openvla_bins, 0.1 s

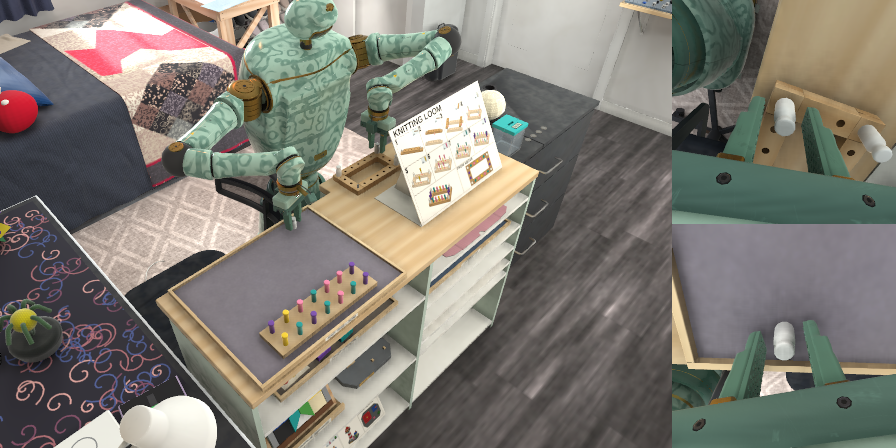R -125 -7 1535, 2 74 67, -51 58 -63, 35. L 140 -263 1786, 2 74 67, 77 42 -48, 35. Base. Camera 1050, -2 -74 -67

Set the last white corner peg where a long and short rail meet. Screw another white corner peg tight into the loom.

128 128 128 128 128 128 81 128 128 128 128 128 128 81 128 128 128
